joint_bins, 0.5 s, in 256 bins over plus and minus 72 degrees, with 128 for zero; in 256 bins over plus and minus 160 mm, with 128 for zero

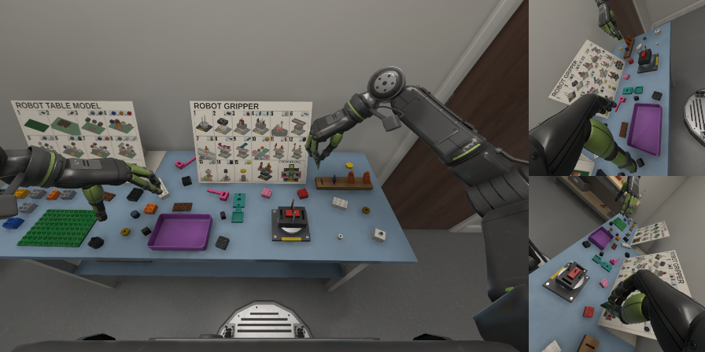R joints 75 42 -60 86 104 -84 -49, 501 -159 1028, 1 0 -100, 0 100 0, 0, tips 14 40 125, 24 53 126, 6 55 125, -10 42 56, -22 41 51. L joints 80 96 -71 129 108 -61 -20, 338 304 1039, 0 0 -100, -63 77 0, 96, tips 15 12 123, 21 -106 124, 4 -106 125, -13 -107 122, -28 -104 102. Torso joints 434. Base. Head 0 49. Camera 101 1 1400, 66 0 -75, 0 -100 0

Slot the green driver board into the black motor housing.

123 127 122 164 116 144 162 0 128 128 128 128 128 128 128 128 128 128 128 128 128 128 128 128 128 128 128 128 128 128 255 128 128 128 128 128 128 128 128 128 128 128 128 128 128 128 129 128 128 128 128 128
